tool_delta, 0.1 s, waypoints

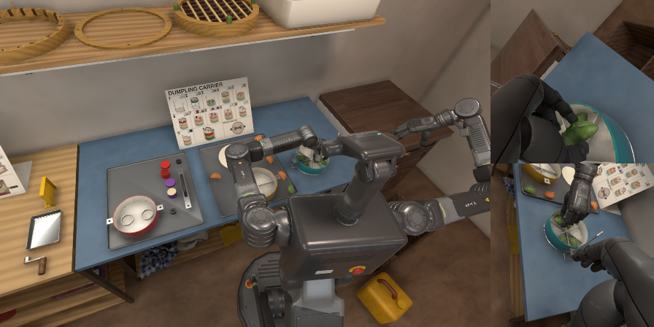R 706 713 704, 0 100 0, -97 0 25, 96, tips 15 -12 123, 21 106 124, 4 106 125, -13 107 122, -28 104 102. L 408 899 759, 6 99 12, -97 9 -22, 12, tips 15 -27 124, 15 -65 125, 7 -43 71, -10 -40 63, -21 -39 57. Base. Camera 985, 4 78 63, 100 -5 0

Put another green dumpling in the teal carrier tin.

R500499501500499501500t500500500r500500500l500500500 L506504548500500502488t500497499i500503499m500500500r500500501l500500500 B500500500
